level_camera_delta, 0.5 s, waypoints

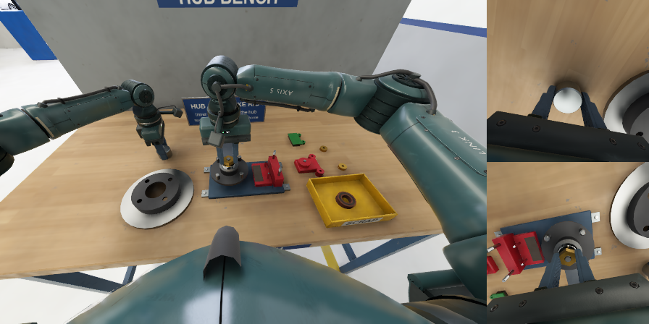R -41 315 317, 0 100 1, -99 0 -14, 26. L -284 394 433, 0 100 -1, 28 0 -96, 45. Base. Head -5 46. Camera 413, 0 72 69, 100 0 0

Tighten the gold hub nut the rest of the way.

R502500501500624501489 L500501500500500500490 B500500500
